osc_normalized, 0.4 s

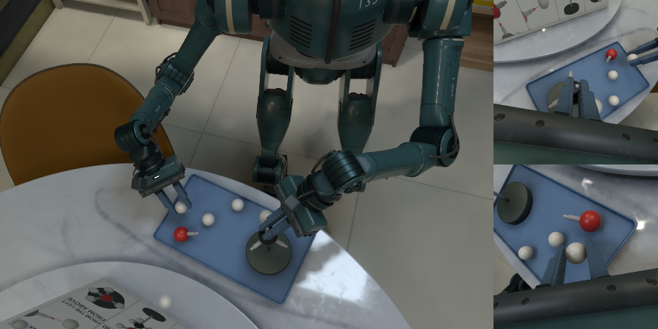R 460 -320 60, 46 45 -77, 44 -86 -24, 29. L 534 -99 175, 35 -62 -70, -88 -48 -1, 9. Base. Camera 787 -62 967, -45 -11 -89, -12 99 -6

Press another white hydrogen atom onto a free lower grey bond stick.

[0.077, 0.086, 0.149, 0.269, 0.323, -0.050, 1.00, 0.000, 0.000, 0.000, 0.000, 0.000, 0.000, 1.00, 0.000, 0.000, 0.000]
